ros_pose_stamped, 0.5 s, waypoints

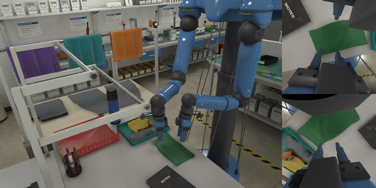R 505 55 101, -5 0 -100, 45 89 -2, 45. L 412 132 102, 17 0 -99, -44 -89 -8, 44. Base. Camera 1033 823 834, -43 -78 -45, -86 50 -5
right_pose: {position: {x: 0.5047, y: 0.0545, z: 0.1006}, orientation: {x: -0.231, y: -0.973, z: 0.007, w: 0.025}}
right_gripper: {position: 0.0445}
left_pose: {position: {x: 0.4121, y: 0.1317, z: 0.1024}, orientation: {x: -0.970, y: 0.229, z: -0.082, w: 0.020}}
left_gripper: {position: 0.0439}
base: {forward: 0.0000, left: 0.0000, turn_left: 0.000}

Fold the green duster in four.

right_pose: {position: {x: 0.4951, y: 0.0891, z: 0.0956}, orientation: {x: 0.038, y: -0.998, z: 0.002, w: 0.043}}
right_gripper: {position: 0.0505}
left_pose: {position: {x: 0.3834, y: 0.0816, z: 0.0971}, orientation: {x: -0.993, y: -0.040, z: -0.107, w: 0.006}}
left_gripper: {position: 0.0507}
base: {forward: 0.0001, left: 0.0000, turn_left: 0.000}
